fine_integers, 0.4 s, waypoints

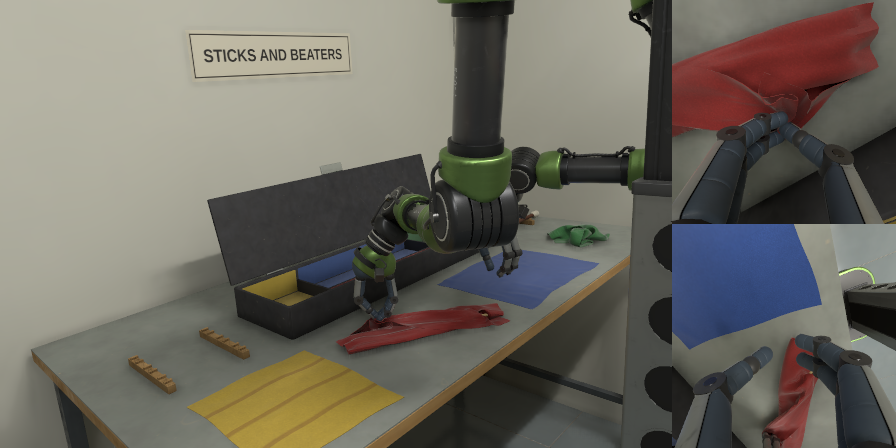R 314 -199 892, 0 0 -100, -97 26 0, 25, tips 0 -21 145, 12 21 147, -12 21 147. L 450 54 832, 0 0 -100, 70 71 0, 0, tips 0 4 145, 12 -4 146, -12 -5 147. Base. Camera -289 822 1295, 72 -65 -24, -68 -73 -8
31401,-19927,89202,19057,-24910,21,2460,0,-2106,14498,1152,2056,14702,-1151,2072,14711,44986,5373,83192,11888,29061,-32,0,0,378,14458,1152,-440,14634,-1151,-525,14697,0,0,0

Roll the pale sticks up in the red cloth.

31414,-19938,89195,19058,-24910,28,2440,0,-2113,14494,1151,2090,14733,-1152,2106,14739,45003,5359,83187,11891,29059,-32,2963,0,2342,14567,1151,-2298,14661,-1152,-2231,14681,-8,2,-1
